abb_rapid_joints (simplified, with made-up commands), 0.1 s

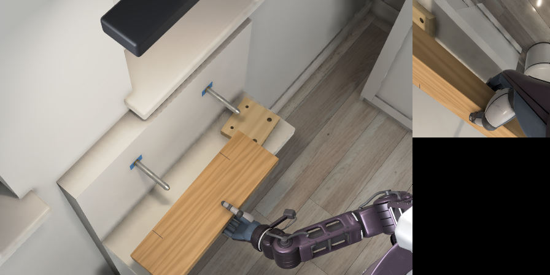R joints 10 21 -61 100 -43 -60 -101, 465 -39 135, 98 3 18, 18 1 -98, 29, tips 11 21 104, 16 62 105, 3 63 105, -11 63 102, -24 61 92. Torso joints 745. Base. Camera 189 351 1569, 27 -32 -91, -76 -65 0
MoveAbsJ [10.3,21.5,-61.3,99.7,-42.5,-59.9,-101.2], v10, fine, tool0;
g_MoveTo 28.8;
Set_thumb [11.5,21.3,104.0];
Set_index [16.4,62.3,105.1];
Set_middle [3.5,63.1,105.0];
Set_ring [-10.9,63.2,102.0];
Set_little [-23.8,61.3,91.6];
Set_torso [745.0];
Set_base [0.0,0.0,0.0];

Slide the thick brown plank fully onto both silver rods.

MoveAbsJ [9.7,24.6,-60.2,105.8,-41.0,-61.5,-102.4], v300, fine, tool0;
g_MoveTo 13.5;
Set_thumb [18.3,58.5,85.5];
Set_index [17.0,38.6,97.7];
Set_middle [4.1,48.5,100.7];
Set_ring [-10.1,55.0,100.5];
Set_little [-23.8,57.6,91.4];
Set_base [0.0,0.1,0.0];
